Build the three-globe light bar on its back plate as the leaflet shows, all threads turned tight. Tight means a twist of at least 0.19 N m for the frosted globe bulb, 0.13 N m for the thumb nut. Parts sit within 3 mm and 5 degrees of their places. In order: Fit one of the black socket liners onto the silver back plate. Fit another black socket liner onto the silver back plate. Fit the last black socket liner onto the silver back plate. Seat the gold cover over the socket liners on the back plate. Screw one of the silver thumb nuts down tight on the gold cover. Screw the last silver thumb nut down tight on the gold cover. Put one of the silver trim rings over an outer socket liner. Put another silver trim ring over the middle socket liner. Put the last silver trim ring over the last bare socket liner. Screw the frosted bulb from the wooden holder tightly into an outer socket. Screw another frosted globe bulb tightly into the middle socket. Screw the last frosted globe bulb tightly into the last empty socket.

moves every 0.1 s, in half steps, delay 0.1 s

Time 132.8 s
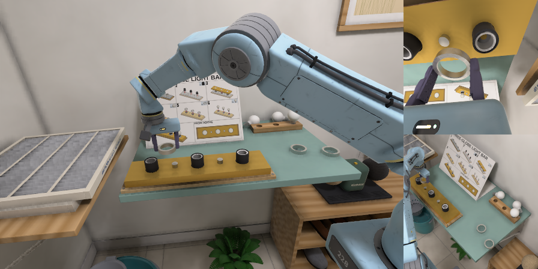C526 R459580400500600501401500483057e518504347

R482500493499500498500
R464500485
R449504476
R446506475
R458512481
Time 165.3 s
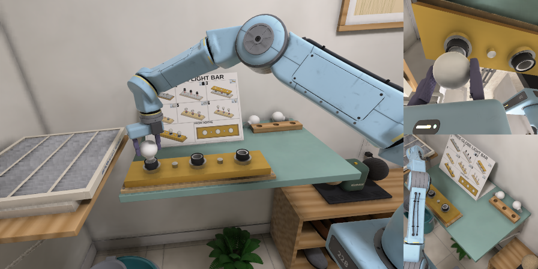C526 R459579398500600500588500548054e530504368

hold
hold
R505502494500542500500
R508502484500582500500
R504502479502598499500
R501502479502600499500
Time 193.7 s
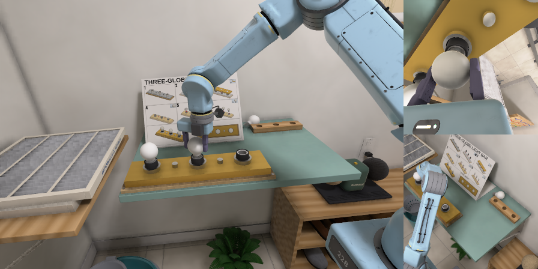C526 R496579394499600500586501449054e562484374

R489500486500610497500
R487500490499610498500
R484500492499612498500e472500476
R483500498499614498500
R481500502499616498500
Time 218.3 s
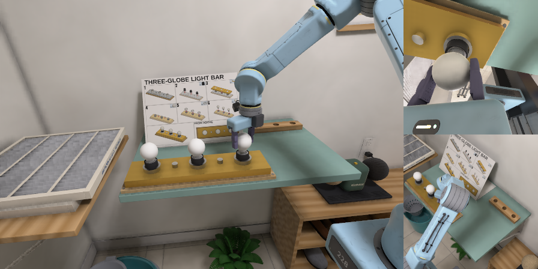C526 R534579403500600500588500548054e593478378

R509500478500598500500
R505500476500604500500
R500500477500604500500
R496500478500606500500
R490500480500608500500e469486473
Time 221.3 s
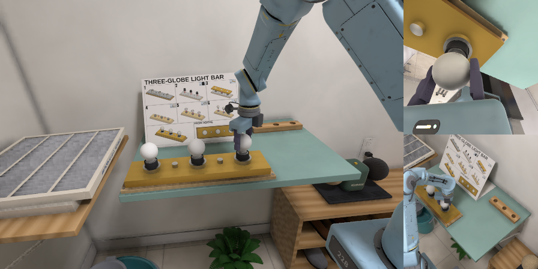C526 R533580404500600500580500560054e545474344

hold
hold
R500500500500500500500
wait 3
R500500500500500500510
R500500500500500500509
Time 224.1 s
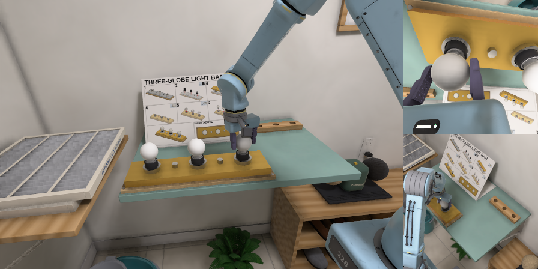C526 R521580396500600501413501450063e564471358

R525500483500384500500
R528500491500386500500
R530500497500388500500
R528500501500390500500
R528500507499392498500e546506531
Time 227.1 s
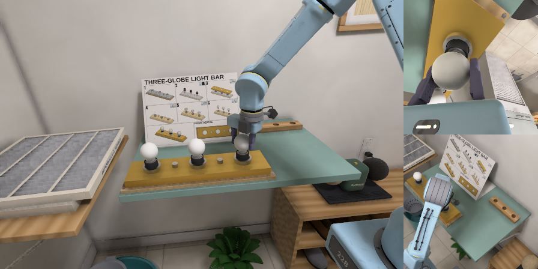C526 R531581394499600500555501416054e579470365

R480500493499614498500e460496477
R479500499499614498500e463500481
R478500504499618498500e461502482
R480500510499620498500e461504485
R482500516500622500500e461506485
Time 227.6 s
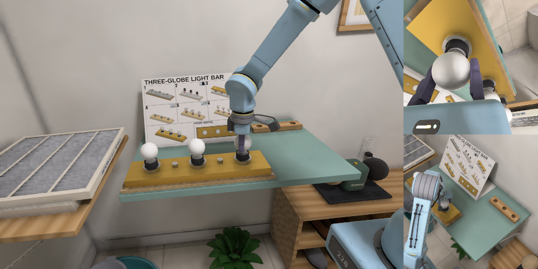C526 R525581394500600501463501407054e570470361

R485500519500622500500e462508486
R490500523500622500500e464508489
R495500524500620500500
R502500526500620500500
R507500525499620498500
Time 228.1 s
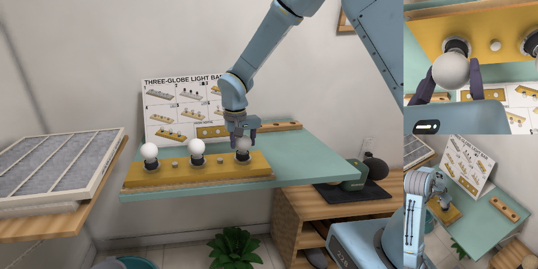C526 R521581401500600500400500504054e559472357

R513500523499620498500
R519500521500622500500
R522500516499622498500
R524500512499620498500e479504486
R525500506499618498500e482504483
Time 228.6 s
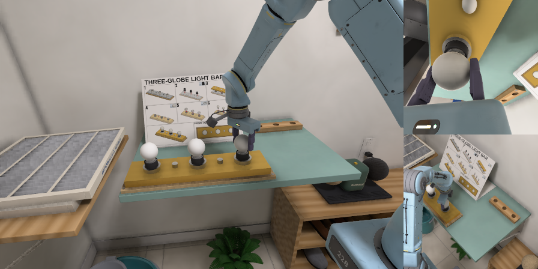C526 R525581406500600500451500587054e553474354

R527500499499618498500e479504479
R526500495499620498500e475502474
R523500490497612500500
R516500491497584500500
R510500493497558500500
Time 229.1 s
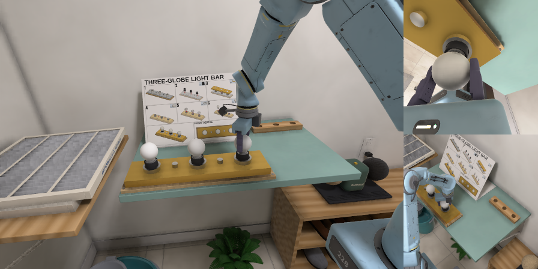C526 R532581405500600500556500583054e547474347

R508500494498548501500
R505500494498542501500
R503500498498526501500
hold
hold
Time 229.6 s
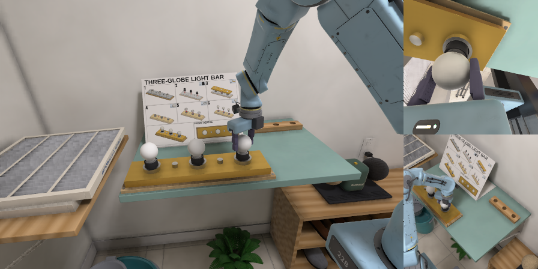C526 R534581403500600500585500553054e544475344

R500500503500502503512
hold
hold
R500500500500500500500
hold
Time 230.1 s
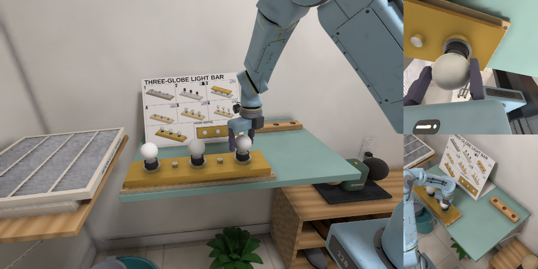C526 R534581404499600500586501552066e544475344

hold
R504498502
R507494502
R505476504
R501456502500500500506
R500434500
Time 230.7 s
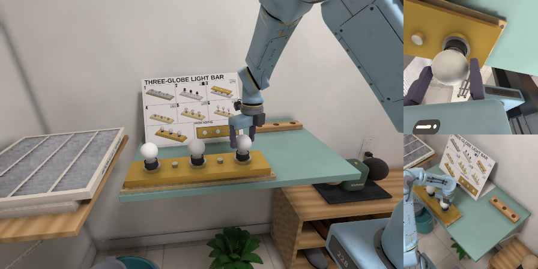C526 R535578404499600500586501552066e545474343

R499420498
R502416499e539470473
R500418500
R501432502
R500450500
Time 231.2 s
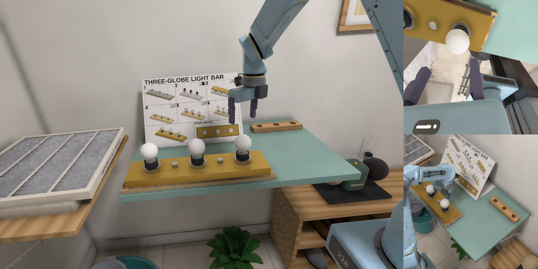C526 R535555404499600500586501552072e556465335

R500472500
hold
hold
hold
hold
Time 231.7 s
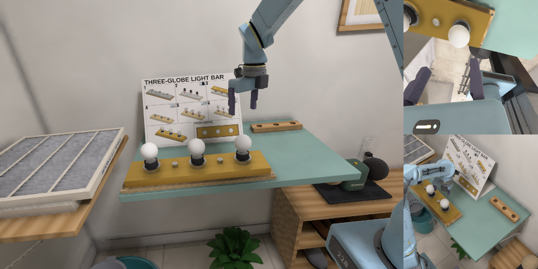C526 R535551404500600500586500552072e557464333

hold
hold
hold
hold
hold
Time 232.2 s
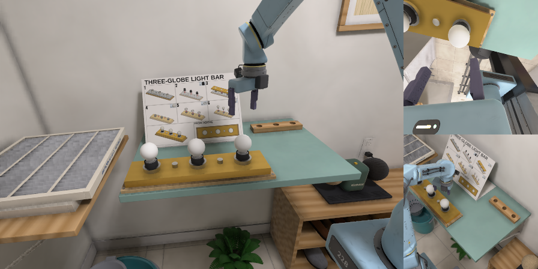C526 R535551404500600500586500552072e557464334

done
